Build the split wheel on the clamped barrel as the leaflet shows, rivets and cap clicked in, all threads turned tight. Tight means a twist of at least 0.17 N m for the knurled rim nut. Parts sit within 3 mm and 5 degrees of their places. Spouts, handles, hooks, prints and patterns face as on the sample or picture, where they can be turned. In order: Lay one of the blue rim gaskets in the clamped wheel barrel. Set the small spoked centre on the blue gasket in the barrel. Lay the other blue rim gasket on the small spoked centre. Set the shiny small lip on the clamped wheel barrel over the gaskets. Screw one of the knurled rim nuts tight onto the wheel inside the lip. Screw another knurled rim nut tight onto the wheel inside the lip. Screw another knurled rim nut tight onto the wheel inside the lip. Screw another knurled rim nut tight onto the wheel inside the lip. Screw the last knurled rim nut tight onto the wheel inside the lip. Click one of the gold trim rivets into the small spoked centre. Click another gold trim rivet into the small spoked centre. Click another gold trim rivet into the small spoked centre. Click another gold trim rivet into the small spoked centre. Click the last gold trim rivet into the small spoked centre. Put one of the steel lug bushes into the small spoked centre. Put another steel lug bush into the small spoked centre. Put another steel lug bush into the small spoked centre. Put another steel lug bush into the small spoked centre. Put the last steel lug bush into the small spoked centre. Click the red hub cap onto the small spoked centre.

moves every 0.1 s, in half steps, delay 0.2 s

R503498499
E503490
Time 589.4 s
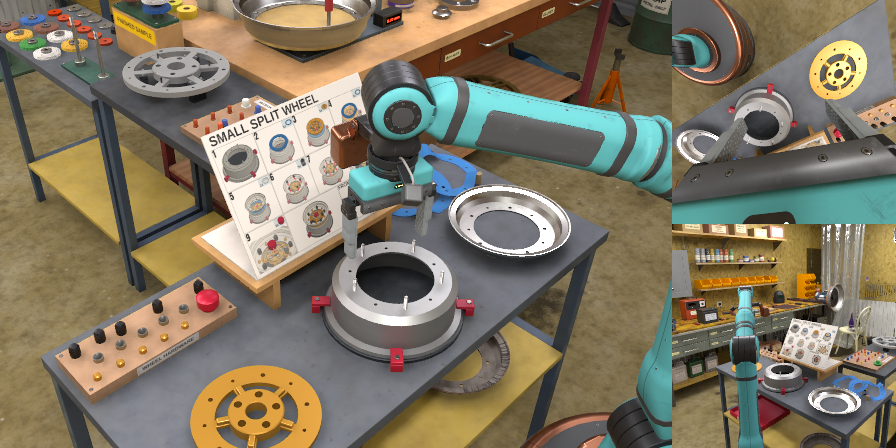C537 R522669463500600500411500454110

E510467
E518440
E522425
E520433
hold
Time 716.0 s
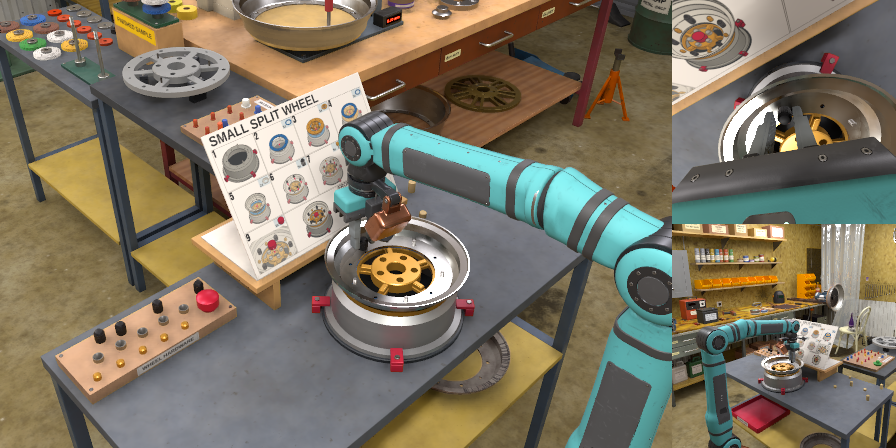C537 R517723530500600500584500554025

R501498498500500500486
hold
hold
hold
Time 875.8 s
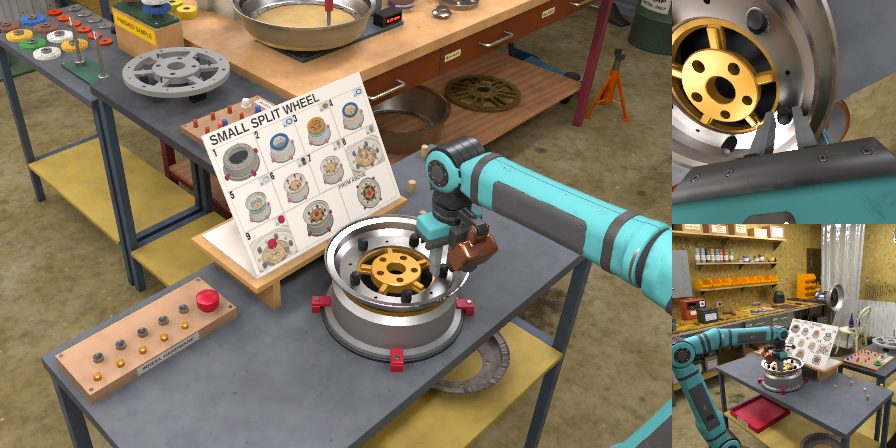C537 R554723511500600500590500543025

hold
R501498498500502500492
R501498498500530500500
R501498498500574500500
R501498498500616500500
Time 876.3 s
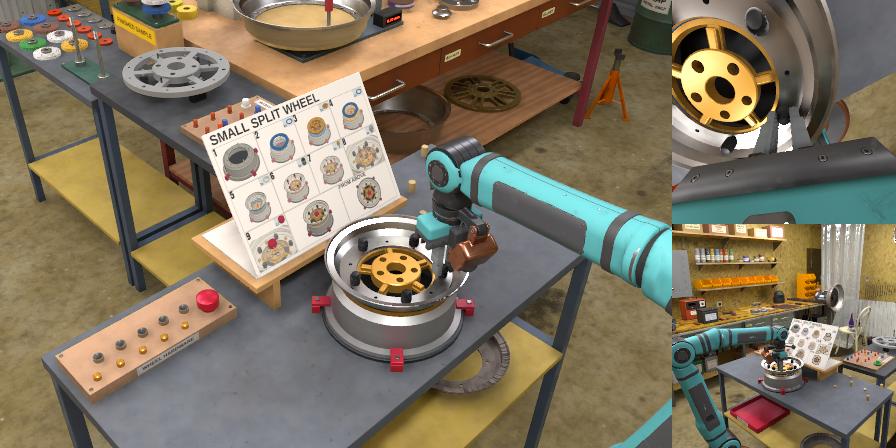C537 R554723511500600500590500543017

R501498498500640500500
R500498498500648500500
R500498498500650500500
R499498498500650500500
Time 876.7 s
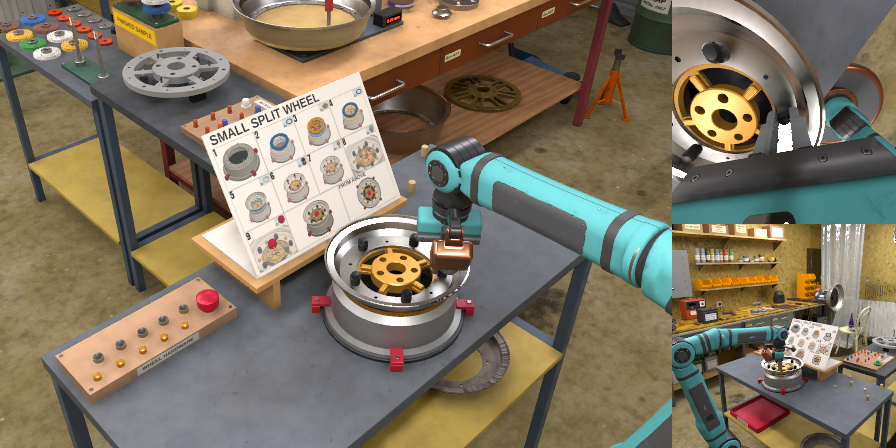C537 R554724511500600500599500483017

R501498497500650500500
R502498499500650500500
R501498498500650500500
R501498498500650500500
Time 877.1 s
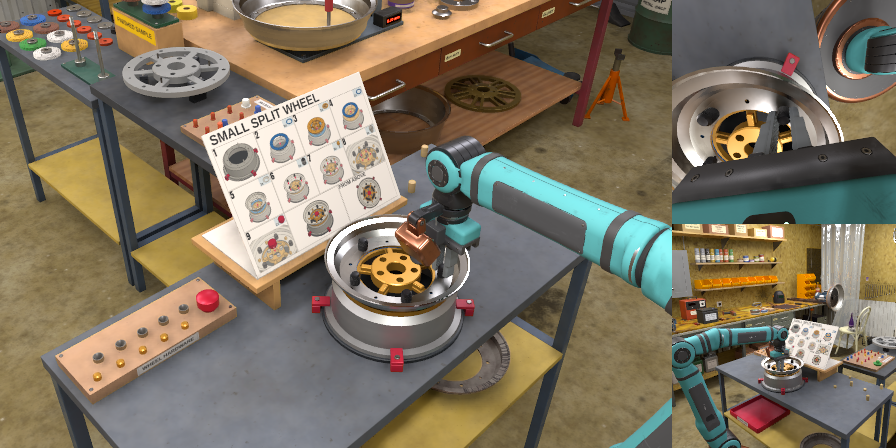C537 R554724511500600500554500416017

R500498498500648500500
R500498498500650500500
R502498498500650500500
R501498497500650500500
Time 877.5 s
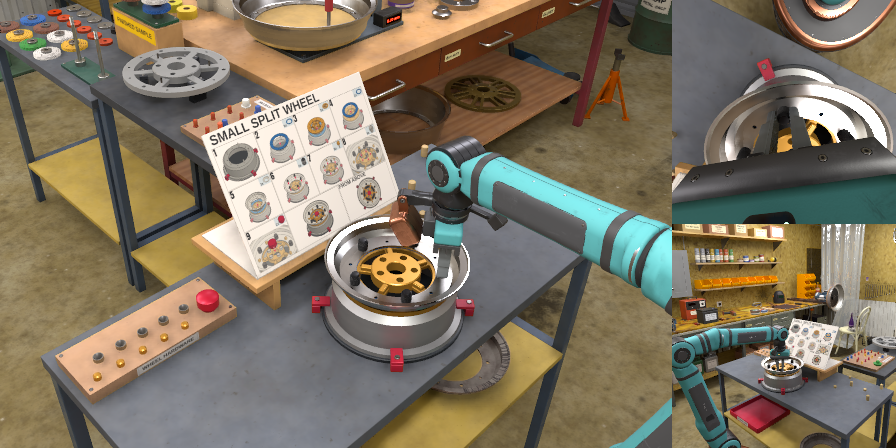C537 R554724511500600500464500407017

R501498497500650500500
R501498499500650500500
R501498498500650500500
R501498498500650500500
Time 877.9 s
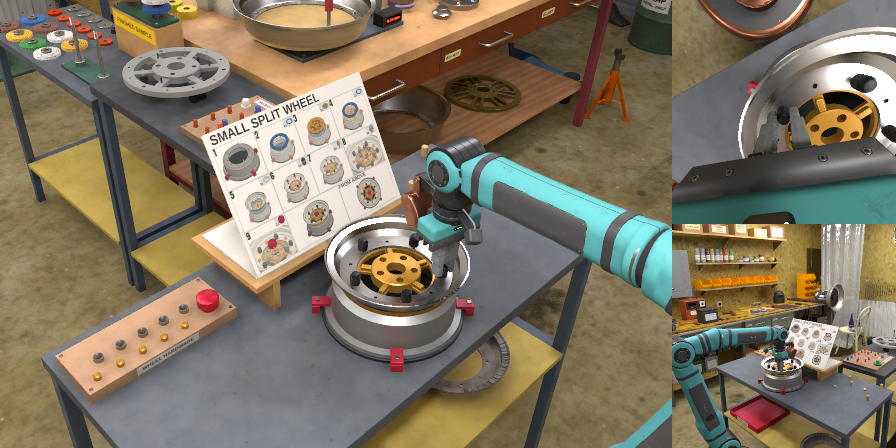C537 R554724511500600500406500465017

R500498498500650500500
R500498498500650500500
R499498498500650500500
R501500497500650500500
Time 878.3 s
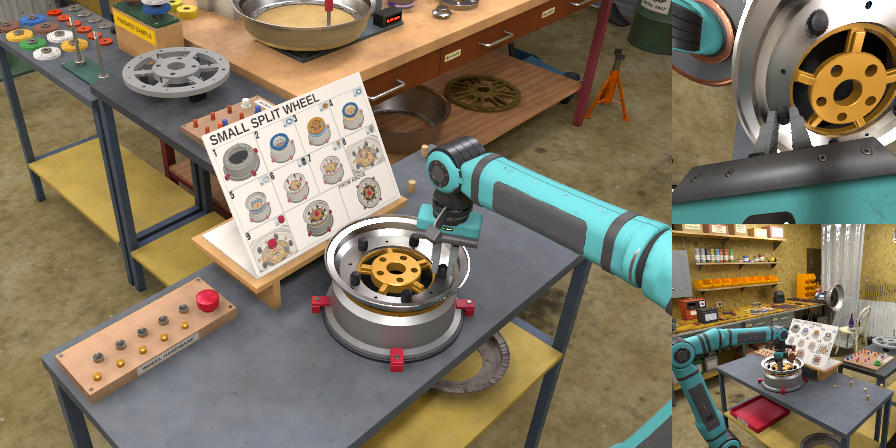C537 R554724511500600500411500546017

R500500497500650500500
R500500497500650500500
R501498498500496500500
hold
